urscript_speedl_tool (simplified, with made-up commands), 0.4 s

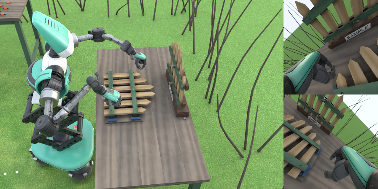R -133 1206 1130, 0 100 -1, 99 0 10, 24, tips 15 19 125, 15 74 126, 6 43 74, -10 41 66, -21 39 60. L 22 1295 1582, 0 100 -1, -95 0 -31, 5, tips 15 -33 124, 15 -62 125, 7 -45 62, -10 -42 56, -22 -42 51. Base. Camera 1405, 2 70 71, 100 -2 0

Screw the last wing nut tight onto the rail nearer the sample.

right: speedl(in_tool([0.000, 0.000, 0.000, 0.00, 0.00, 0.00]), a=5)
right: rq_move(191)
right: set_thumb([0.000, 0.000, 0.000])
right: set_index([0.000, 0.000, 0.000])
right: set_middle([0.000, 0.000, 0.000])
right: set_ring([0.000, 0.000, 0.000])
right: set_little([0.000, 0.000, 0.000])
left: speedl(in_tool([0.201, 0.124, 0.002, 0.00, 0.00, 0.57]), a=5)
left: rq_move(255)
left: set_thumb([0.000, 0.000, 0.000])
left: set_index([0.000, 0.000, 0.000])
left: set_middle([0.000, 0.000, 0.000])
left: set_ring([0.000, 0.000, 0.000])
left: set_little([0.000, 0.000, 0.000])
set_base([0.000, 0.000, 0.000])
